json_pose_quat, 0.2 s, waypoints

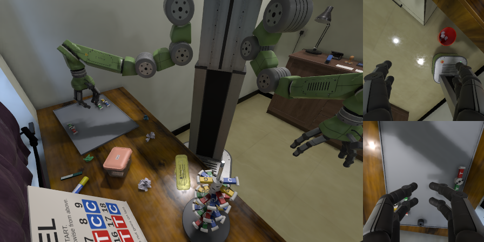R 272 -602 105, 0 1 -100, 92 -39 0, 23, tips 18 -19 147, 18 19 146, -18 19 146, -18 -20 147. L 358 389 156, 0 0 -100, 0 -100 0, 126, tips 18 74 147, 18 -74 147, -18 -74 147, -18 74 147. Base. Camera 840 27 579, -76 -19 -63, -27 96 3
{"right": {"position": [0.272, -0.602, 0.105], "rotation": [0.005, -0.834, -0.551, -0.004], "gripper": 0.023, "thumb": [0.018, -0.019, 0.147], "index": [0.018, 0.019, 0.146], "middle": [-0.018, 0.019, 0.146], "ring": [-0.018, -0.020, 0.147]}, "left": {"position": [0.358, 0.389, 0.156], "rotation": [0.001, 1.000, 0.000, -0.001], "gripper": 0.126, "thumb": [0.018, 0.074, 0.147], "index": [0.018, -0.074, 0.147], "middle": [-0.018, -0.074, 0.147], "ring": [-0.018, 0.074, 0.147]}, "base": [0.000, 0.000, 0.000]}

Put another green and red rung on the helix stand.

{"right": {"position": [0.229, -0.629, 0.085], "rotation": [0.001, -0.846, -0.533, -0.001], "index": [0.018, 0.020, 0.147]}, "base": [0.000, 0.000, -0.001]}
